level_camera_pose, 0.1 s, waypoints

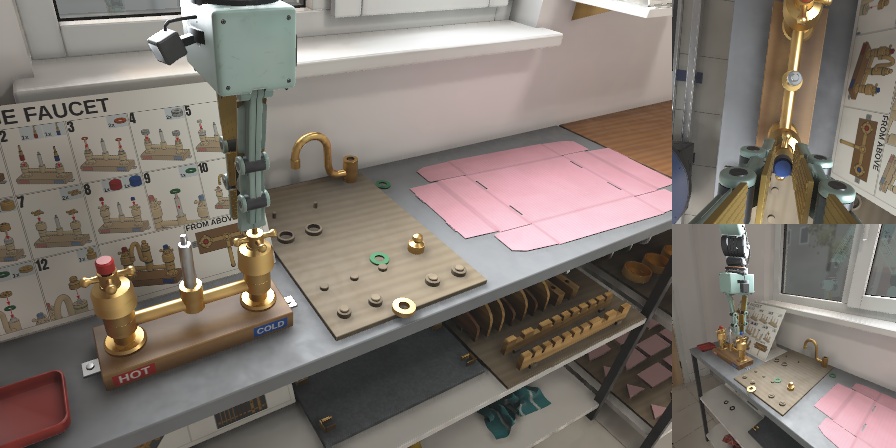R -95 333 524, 0 100 0, -48 0 88, 18. Camera 1303, 3 56 83, 100 -5 0
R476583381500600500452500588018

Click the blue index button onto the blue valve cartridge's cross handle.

R476585381500600500453500588011
